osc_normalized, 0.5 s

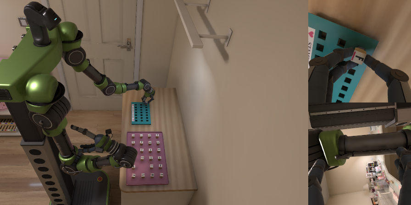R 176 -250 582, -95 29 -11, 10 -4 -99, 126, tips 0 -75 146, 12 74 147, -12 74 147. L 558 537 57, -12 7 -99, 96 28 -10, 12, tips 0 14 144, 12 -17 146, -12 -11 145. Base. Camera 389 -869 1410, 12 71 -69, 99 -7 10

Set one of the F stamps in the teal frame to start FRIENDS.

[0.000, 0.000, 0.000, 0.000, 0.000, 0.000, -1.00, 0.000, 0.000, 0.000, 0.000, 0.000, 0.000, 0.000, 0.000, 0.000, -0.002, 0.003, -0.073, 0.000, 0.000, 0.000, 1.00, 0.000, 0.000, 0.000, 0.000, 0.000, 0.000, 0.000, 0.000, 0.000, 0.000, 0.000, 0.000]
